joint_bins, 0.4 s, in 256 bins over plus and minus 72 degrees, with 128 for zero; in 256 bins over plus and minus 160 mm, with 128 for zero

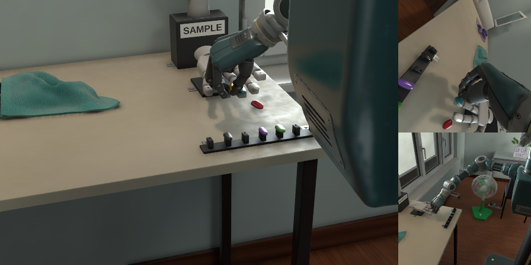R joints 89 24 -112 83 99 -23 -43, 614 68 67, 39 4 -92, 1 100 5, 2, tips 13 32 126, 22 51 125, 5 47 118, -9 33 67, -20 34 60. Torso joints 642. Base. Camera -444 301 534, 88 -15 -46, -17 -98 -2

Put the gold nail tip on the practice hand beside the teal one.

129 128 128 129 128 127 129 0 128 128 128 128 128 128 128 128 128 128 128 128 128 128 128 128 128 128 128
